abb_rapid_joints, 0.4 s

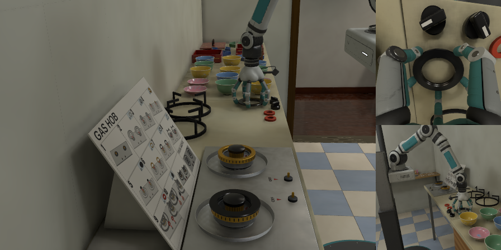R joints 40 54 99 0 26 -81, 463 -338 20, 0 0 -100, 75 66 0, 106, tips 0 -62 147, 58 -19 147, 36 49 147, -36 49 147, -58 -19 147. Torso joints 839. Base. Camera 505 1265 521, 13 -93 -35, -99 -13 -4
MoveAbsJ [40.0,54.5,99.2,0.1,26.3,-81.5], vmax, fine, tool0;
g_MoveTo 106.1;
Set_thumb [0.0,-61.9,146.5];
Set_index [58.0,-19.4,146.5];
Set_middle [35.7,49.1,146.6];
Set_ring [-35.8,48.9,146.6];
Set_little [-57.9,-19.4,146.6];
Set_torso [839.4];
Set_base [0.0,0.0,0.0];

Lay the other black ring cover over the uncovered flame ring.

MoveAbsJ [32.6,48.3,108.4,0.1,23.4,-74.1], vmax, fine, tool0;
g_MoveTo 91.4;
Set_thumb [0.0,-55.8,146.4];
Set_index [45.1,-14.5,145.5];
Set_middle [28.0,39.0,145.6];
Set_ring [-27.5,38.5,145.7];
Set_little [-44.8,-14.4,145.6];
Set_base [0.0,0.1,0.0];
